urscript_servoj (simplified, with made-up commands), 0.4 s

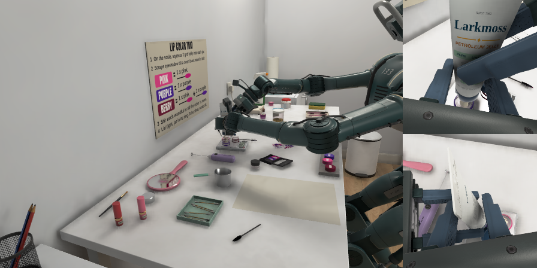R joints 80 -1 -72 58 -132 55 32, 679 106 134, 66 38 -65, 50 -87 -1, 32. L joints 71 34 -72 61 -47 40 -73, 678 109 108, 45 -82 -34, -89 -45 -10, 40. Torso joints 261. Base. Camera 296 1169 458, 40 -86 -32, -91 -41 -5
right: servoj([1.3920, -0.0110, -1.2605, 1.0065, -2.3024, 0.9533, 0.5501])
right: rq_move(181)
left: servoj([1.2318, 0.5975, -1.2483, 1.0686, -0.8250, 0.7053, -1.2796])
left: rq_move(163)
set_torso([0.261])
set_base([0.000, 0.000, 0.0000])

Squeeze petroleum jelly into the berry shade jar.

right: servoj([1.3902, 0.0524, -1.2555, 1.1075, -2.3037, 0.9897, 0.5759])
left: servoj([1.2493, 0.6093, -1.2780, 1.1410, -0.8524, 0.6542, -1.2129])
left: rq_move(187)
